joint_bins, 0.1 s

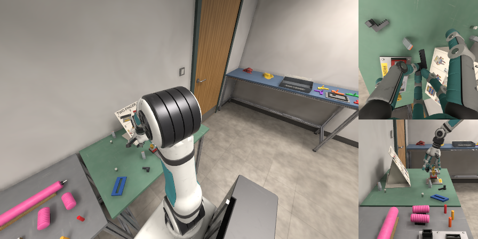R joints 20 4 128 1 29 28, 506 -161 153, 31 -10 -94, 60 -75 28, 8, tips 0 -11 146, 90 -29 145, 7 10 146, -8 10 146, -94 -31 144. Torso joints 673. Base. Camera -8 118 771, 47 -63 -63, -80 -60 0

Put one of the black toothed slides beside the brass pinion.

139 129 124 133 132 126 0 128 128 128 128 128 128 128 128 128 128 128 128 128 128 128 128 128 128 128
